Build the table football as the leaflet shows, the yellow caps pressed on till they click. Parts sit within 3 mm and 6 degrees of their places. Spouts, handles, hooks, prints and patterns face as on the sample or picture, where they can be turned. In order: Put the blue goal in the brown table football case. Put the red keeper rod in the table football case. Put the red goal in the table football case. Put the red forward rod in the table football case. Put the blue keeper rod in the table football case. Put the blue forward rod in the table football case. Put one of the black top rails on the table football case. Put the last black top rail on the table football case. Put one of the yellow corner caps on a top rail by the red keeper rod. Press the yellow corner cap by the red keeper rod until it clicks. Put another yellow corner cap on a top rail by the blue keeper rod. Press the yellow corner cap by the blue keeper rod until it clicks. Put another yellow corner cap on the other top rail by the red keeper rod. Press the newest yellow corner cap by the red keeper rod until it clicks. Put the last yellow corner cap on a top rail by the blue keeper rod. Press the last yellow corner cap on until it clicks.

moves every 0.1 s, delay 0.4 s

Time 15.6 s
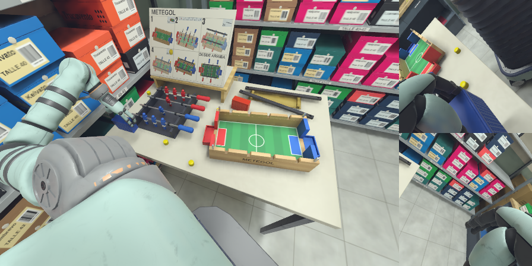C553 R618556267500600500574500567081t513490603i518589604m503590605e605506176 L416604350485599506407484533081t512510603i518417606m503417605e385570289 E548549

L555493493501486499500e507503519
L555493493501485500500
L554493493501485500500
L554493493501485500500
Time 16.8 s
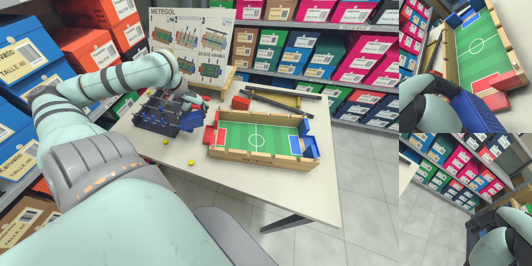C553 R618555267500600500574500567081t513490603i518589604m503590605e604505176 L487596341478598497407479469081t512510603i518417606m503417605e400557323 E548549

L521496498500494499500t500488503i499505501m500504500
L521496498500495499500
L525496497500494500500
L538495495500490500500
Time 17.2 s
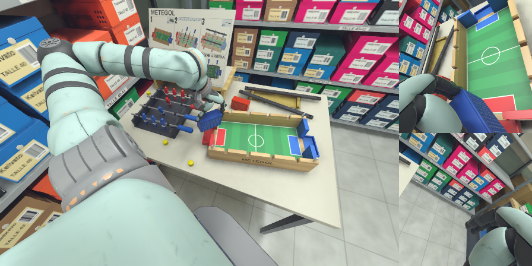C553 R618556267500600500574500567081t513490603i518589604m503590605e604506176 L503595340478597495414478454081t512510603i518417606m503417605e418541339 E548549

L550493493501487501500
L554492492501486501500
L554492493501486501500
L553492493500486500500
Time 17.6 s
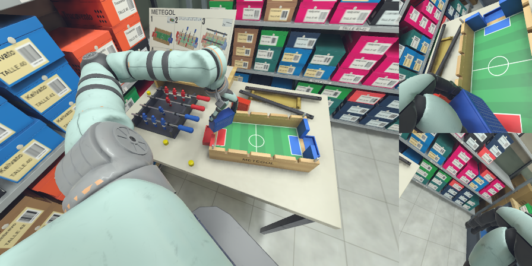C553 R618555267500600500574500567081t513490603i518589604m503590605e604505176 L516594338479597492420478444081t512510603i518416606m503417605e434553347 E548549

L552492493500486500500e564498497
L551493493500486500500e561496492
L552493493500485500500e559493487
L553493494500485500500e557491481
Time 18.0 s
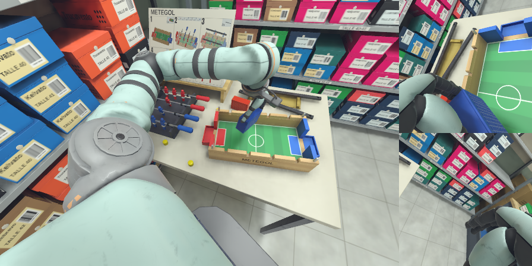C553 R618556267500600500574500567081t513490603i518589604m503590605e604505176 L540591335478597488434476428081t512510603i517416606m503417605e464554351 E548549

L553493494500486500500e555493476
L552493493500486499500
L551496494499485499500
L550503495499486500500
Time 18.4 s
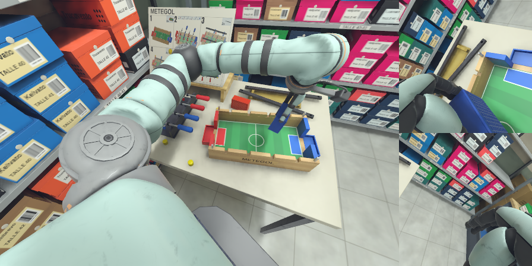C553 R618555266500600500574500567081t513490603i518589604m503590605e604505175 L560589333479596483450475417081t512510603i517416606m503417605e485551348 E548549

L546515495499487499500
L535530496500490499500
L523542498500493499500
L511545499
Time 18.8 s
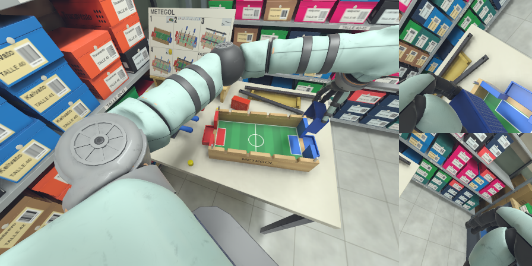C553 R618555266500600500574500567081t513490603i518589604m503590605e603505176 L587588330481596478472473408081t512510603i517416606m503417605e514547330 E548549

L502541501
L498530502
L497517501500499499500
L498507500
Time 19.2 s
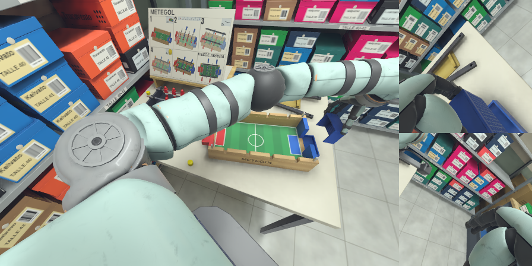C553 R617555266500600500574500567081t513490603i518589604m503590605e603505176 L599604328483596476483473405081t512510603i517416606m503417605e526554314 E548549

hold
hold
Lt499489503m501504501
hold
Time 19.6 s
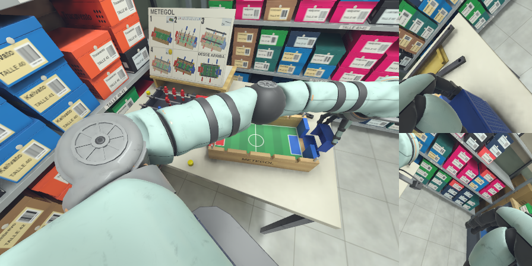C553 R618555266500600500574500567081t513490603i518589604m503590605e603505175 L600613328484596476483474405081t512510603i517416606m503417605e527558311 E548549

hold
L496498500
L495498500
hold
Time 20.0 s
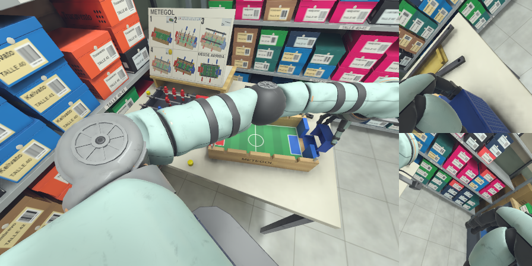C553 R618555266500600500574500567081t513490603i518589604m503590605e603505176 L600613328485596476483474405081t512510603i518416606m504417606e527558312 E548549

hold
hold
L492500500499500500500
L486502501
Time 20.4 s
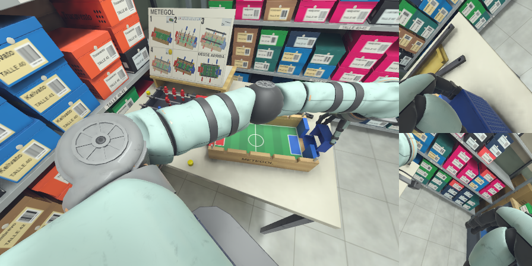C553 R618555266500600500574500567081t513490603i518589604m503590605e603505176 L599614329485596476483474405081t512510603i518416606m504417606e526558313 E548549

L487504502499500500500
L490505502t501490503i500506502m500505500
L494504502
L498504502
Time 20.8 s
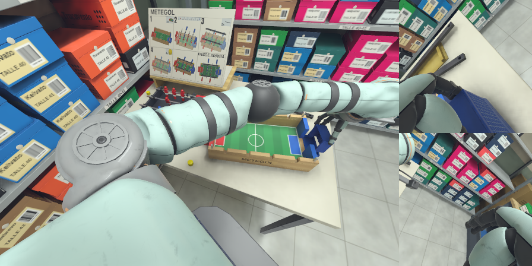C553 R618555266500600500574500567081t513490603i518589604m503590605e603505176 L597614329485596475483473405081t512510603i518416606m504417606e525559315 E548549

L498503501502500499500
L497501500504500498500
L496502498505500496500
L496503497506500494500
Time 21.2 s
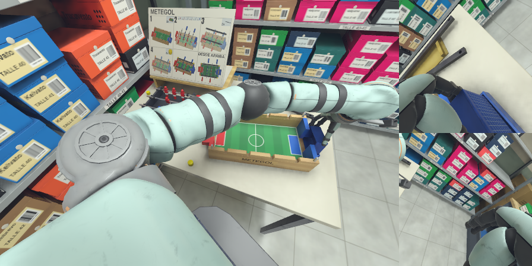C553 R618555266500600500574500567081t513490603i518589604m503590605e603505176 L595617330484595475483472405081t512510603i518416606m504417606e522562319 E548549

L496504497504500494500
L496503498502500495500
L496502499
L497501499t500488503m499502500
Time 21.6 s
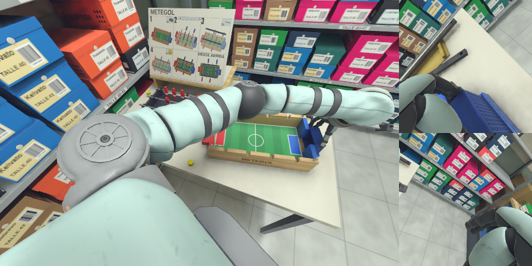C553 R618555266500600500574500567081t513490603i518589604m503590605e603505176 L594619329489598481482479404081t512511603i518417606m504418606e520563321 E548549

L498500499500500500500
hold
Lt499491502i499505501
Lt500497501i500502500m500501500
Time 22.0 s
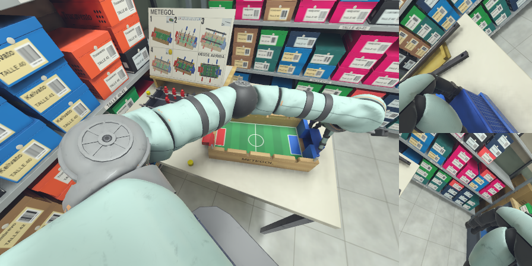C553 R618555266500600500574500567081t513490603i518589604m503590605e603505176 L594620329495599484481483403081t513511603i518416606m504418606e517565324 E548549

Lt500501500i500499500m500499500
Lt500501499m500499500
Lt500502499i500498500m500498500
Lt500502498i500498499m500497500
L498499500t500503498i500498499m500497500
hold
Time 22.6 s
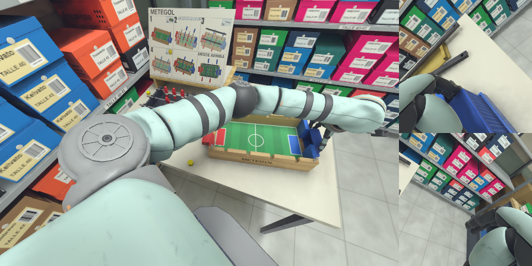C553 R618555266500600500574500567081t513490603i518589604m503590605e603505176 L594620329495599484481483403081t514512603i518414605m504416605e517565324 E548549

Lt499502499i500496498m500498500
Li500492495m500493497
L498496499t500499501i500490494
L498491500t500499501i500494496m500495498
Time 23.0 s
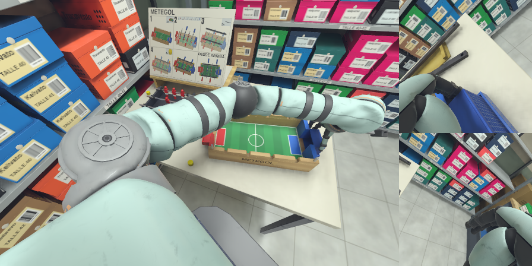C553 R618555266500600500574500567081t513490603i518589604m503590605e603505176 L594620329495599484481483403081t514516600i518414605m504413605e517565324 E548549

L498486500i500498499
L498477500m500499500
L499469500t500496502i500499500m500502501
L499467500t500491503i500504503m500508502
L498470499t500486503i499509504m500511502
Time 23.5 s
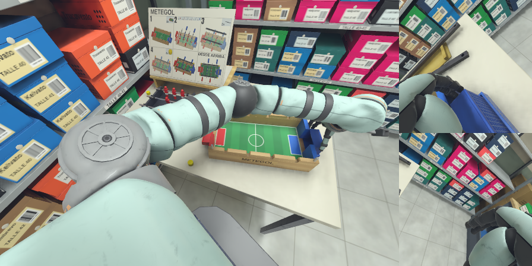C553 R618555266500600500574500567081t513490603i518589604m503590605e603505176 L594618329495599484481483403081t513515601i518406601m504407603e517564325 E548549

L498477500i499512504m500510501
L498485500t500494501i500511502m500510501
L498492500t500499500i500509500m500513500
Li500511500m500512500
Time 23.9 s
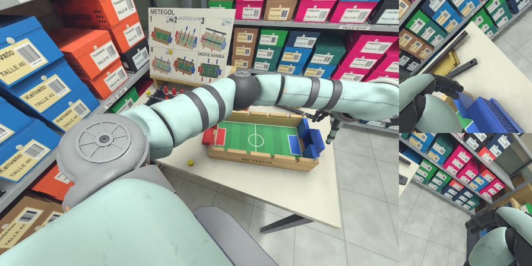C553 R618555266500600500574500567081t513490603i518589604m503590605e603505176 L594608329495599484481483403081t513512603i518406601m504409604e517559326 E548549

Li500512500m500512500
Lt500495500i500513500m500510500
Lt500489500i500510500m500505500
Lt500488500i500505500m500504500
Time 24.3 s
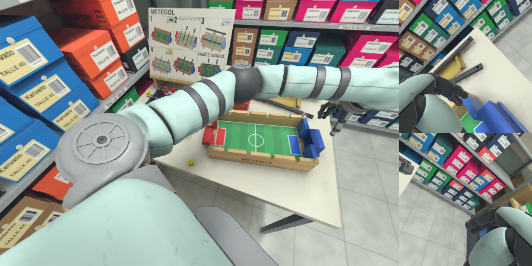C553 R618555266500600500574500567081t513490603i518589604m503590605e603505176 L593601329495599484481483403066t513502605i518422605m504426605e517555327 E548549

L499499499t500488500i500503500
Lt500499500m500501500
L499498500t500496500i500505500m500502500
L499498500t500496500i500501500m499500500
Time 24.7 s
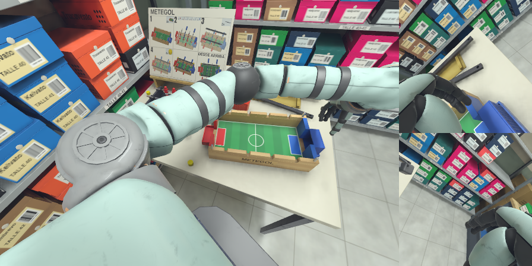C553 R618555266500600500574500567081t513490603i518589604m503590605e603505176 L593601329495599484481483403047t513495605i518436605m504436605e517555327 E548549

Li500499500
Lt500498500i500499500m500501500
Lt500498500i500499500m501500500
Le501511497
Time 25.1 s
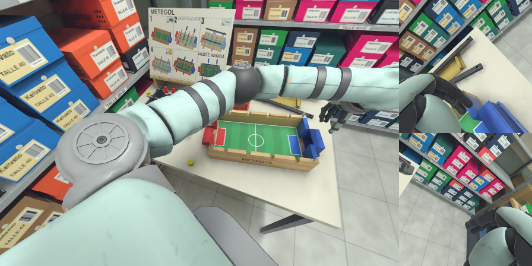C553 R618555266500600500574500567081t513490603i518589604m503590605e603505176 L594601329495599484481483403037t513488605i518440605m504438605e517555326 E548549

Lm500499500e501520494
Le502521492
hold
Le501506496
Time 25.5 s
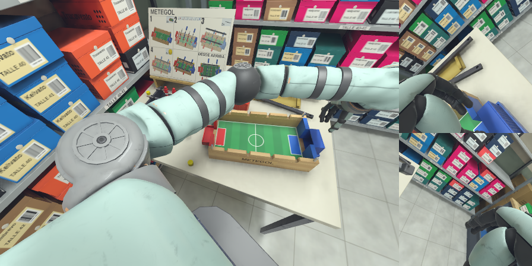C553 R618555266500600500574500567081t513490603i518589604m503590605e603505176 L594601329495599484481483403034t513485605i518438605m504438605e517557326 E548549

hold
hold
L490499504501501500500
L480499508
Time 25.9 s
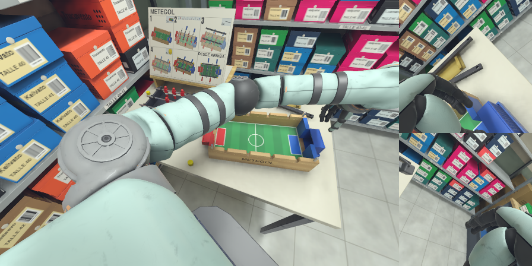C553 R618555266500600500574500567081t513490603i518589604m503590605e603505176 L594601329495599484481483403034t513484605i518438605m504438605e517562324 E548549

L469499513501501499500
L458499519501501499500
L453500521501502500500
L452500521501502500500
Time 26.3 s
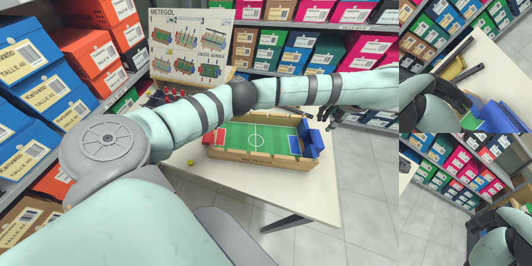C553 R618555266500600500574500567081t513490603i518589604m503590605e603505176 L590601331495599485480484403034t513484605i518438605m503438605e514565327 E548549

L451499521501502500500
L451499522
L452500522501501500500e453505514
L452500522501502500500e452505511
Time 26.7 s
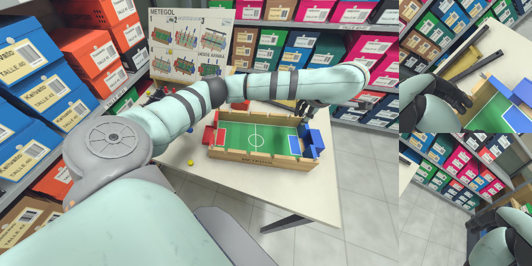C553 R618555266500600500574500567081t513490603i518589604m503590605e603505175 L574602338496599487477487404034t513484605i518438605m503438605e501568337 E548549

L452500522501502500500e451502508
L452500522502502500500e451500504
L452500521
L452500521501501500500
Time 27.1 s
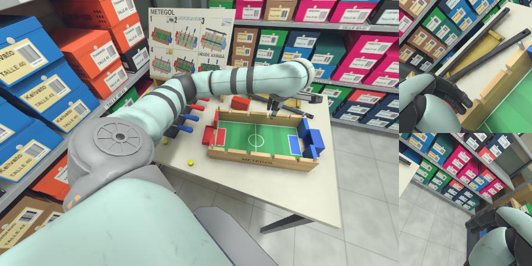C553 R618555266500600500574500567081t513490603i518589604m503590605e604505175 L550602349497599489474489404034t513484605i518438605m503438605e473570347 E548549

L453500521501502500500
L453500521502502500500
L453500521502502500500
L453500521e454482485
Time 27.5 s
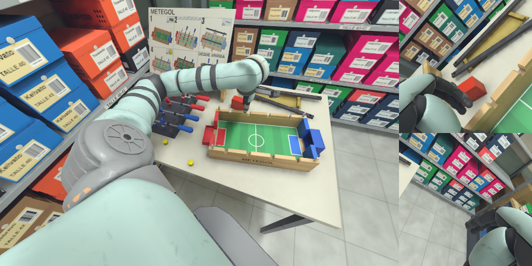C553 R618555266500600500574500567081t513490603i518589604m503590605e604505175 L529603359497600492472491404034t513484605i518438605m503438605e449568348 E548549

L453500521501501500500e455479482
L452500520502502500500
L452500520502502500500
Re500499501 L453500520501501499500e470470478
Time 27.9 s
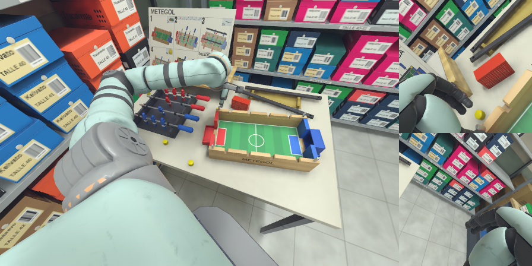C553 R618555267500600500574500567081t513490603i518589604m503590605e604505176 L508603369498600494469493405034t513484605i518438605m503438605e427561343 E548549

Re500499500 L454500520501501499500e473490477
Re500500502 L453500520502502500500e473511477
L452501521502502500500
L451501521502501500500
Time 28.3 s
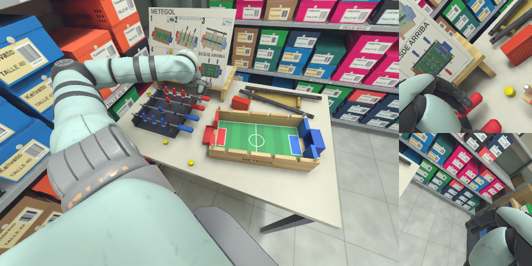C553 R618555267500600500574500567081t513490603i518589604m503590605e604505176 L488604379499600496466496406034t513484605i518438605m503438605e410546333 E548549

L452500520502501500500
L455501519502501500500
L463508515501501500500
L473515510501501500500
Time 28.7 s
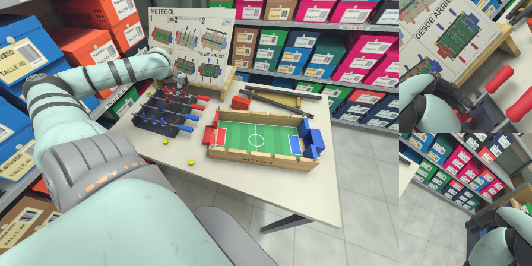C553 R618555267500600500574500567081t513490603i518589604m503590605e604505176 L467604389500600498463498407034t513484605i518438605m503438605e399553322 E548549

L486516505
L495513501
L499506499
L500500499
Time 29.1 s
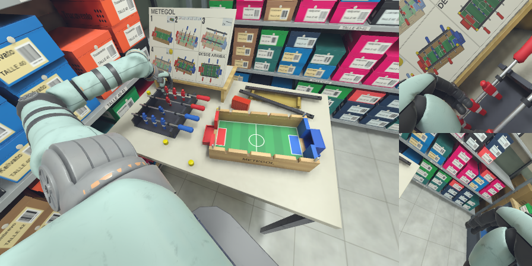C553 R618555267500600500574500567081t513490603i518589604m503590605e604505176 L450608397501600500461500408034t513484605i518438605m503438605e396560317 E548549

hold
hold
hold
hold
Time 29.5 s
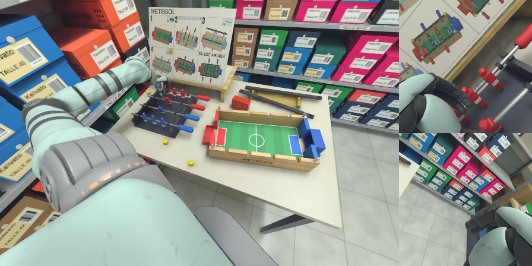C553 R618555267500600500574500567081t513490603i518589604m503590605e604505176 L449612397500600500461500408034t513484605i518438605m503438605e396562316 E548549

L501498498
L502497498
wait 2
L500498498
hold
L500501498
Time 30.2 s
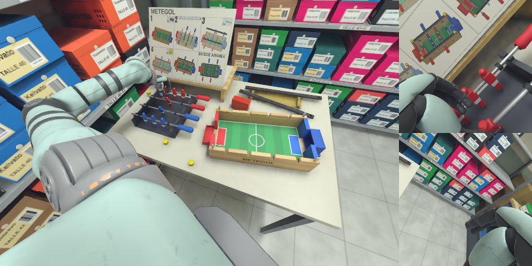C553 R618555267500600500574500567081t513490603i518589604m503590605e604505176 L449612397500600500461500408034t513484605i518438605m503438605e396562316 E548549

L500506498
L501512498t500495500i500505500m500505500
L500517498
L500517499t500495500i500505500m500505500
L500512499t499495500i500505500m500505500
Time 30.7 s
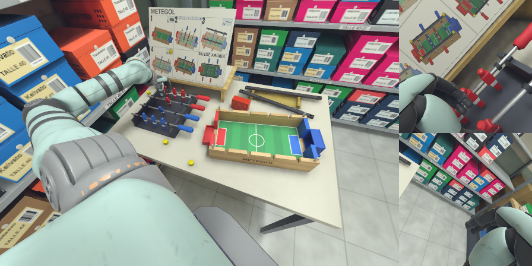C553 R618555267500600500574500567081t513490603i518589604m503590605e604505176 L449614397500600500461501408034t513484605i518438605m503438605e396563316 E548549

L500506498t499496500i500505500m500505500
L500502498t500496500i500505500m500505500
Lt500496500i500505500m500505500
Lt500495500i500505500m500505500
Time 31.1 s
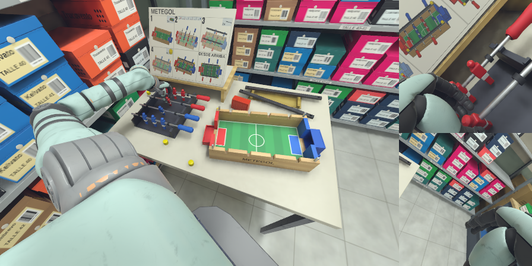C553 R618555267500600500574500567081t513490603i518589604m503590605e604505176 L449621397500600500461500408022t513478605i518444605m504444605e397567316 E548549

Lt500495500i500506500m500505500
Lt500495499i500504499m500502499
Lt502480492i499513494m500506496
Lt504467483i499521489m501511494
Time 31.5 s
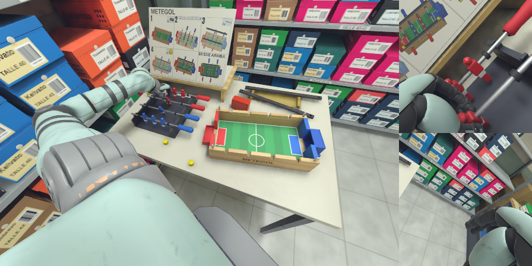C553 R618555267500600500574500567081t513490603i518589604m503590605e604505176 L449622397500600500461500408013t513474605i518449606m503449606e397567316 E548549

Lt505463478i499524486m501513493
Lt505464479i499525486m501514493
hold
L500495499t505465480i499526486
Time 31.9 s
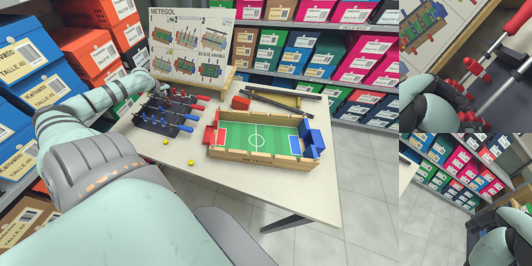C553 R618555267500600500574500567081t513490603i518589604m503590605e604505176 L449622397500600500461500408009t513472604i517451605m504450605e397567316 E548549

L500489499
L500483498
L500476498
L500474498
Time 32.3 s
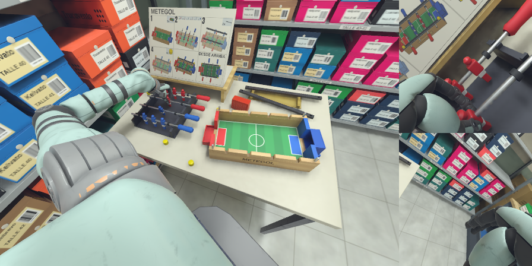C553 R618555267500600500574500567081t513490603i518589604m503590605e604505176 L449622397500600500461500408008t514471604i518451605m507451605e397567316 E548549

L500477499
L500484499
L500492499
hold
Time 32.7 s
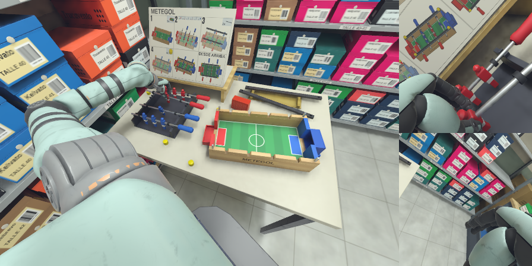C553 R618555267500600500574500567081t513490603i518589604m503590605e604505176 L449613397500600501461501408008t513471604i518451605m507451605e396562316 E548549

hold
L501489497500501500500
L504482495500502500500t506465479m497515492
L511482490500506500500
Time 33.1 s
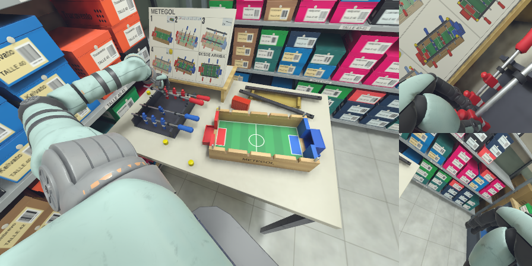C553 R618555267500600500574500567081t513490603i518589604m503590605e604505176 L449610397500600500461500408008t513471604i518451605m507451605e395560316 E548549

L518485485500510500500
L524490479499514499500
L529493476499516499500
L531494475499517499500
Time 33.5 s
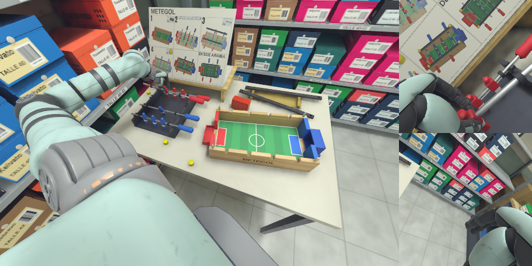C553 R618555267500600500574500567081t513490603i518589604m503590605e604505176 L451605396500600500459500409008t514471604i518451605m508451605e395558316 E548549

L531495474499518499500
L531495474499518499500i498524487m496515492
L531495474499518498500
L531495474499518498500
